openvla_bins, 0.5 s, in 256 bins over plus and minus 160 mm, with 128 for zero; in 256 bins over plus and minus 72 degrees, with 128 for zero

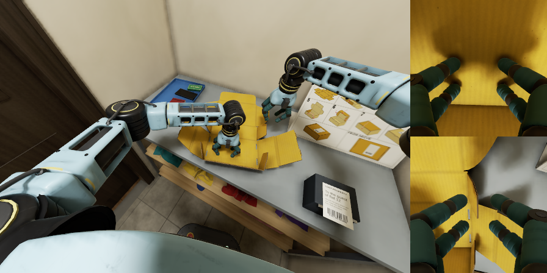R 283 -88 577, 2 55 83, 98 16 -12, 25, tips 19 -20 131, 19 21 131, -19 21 131, -19 -20 131. L 91 64 615, 0 62 78, 99 13 -10, 42, tips 18 30 131, 19 -29 131, -19 -31 131, -19 32 131. Base. Head 14 52. Camera 1360, 0 -62 -79

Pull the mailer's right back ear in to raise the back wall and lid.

128 143 166 128 128 128 20 128 134 128 128 122 128 128 122 128 128 134 128 128 128 128 128 128 128 131 128 130 128 128 127 128 128 128 128 128 128 128 128 128 128 128 128
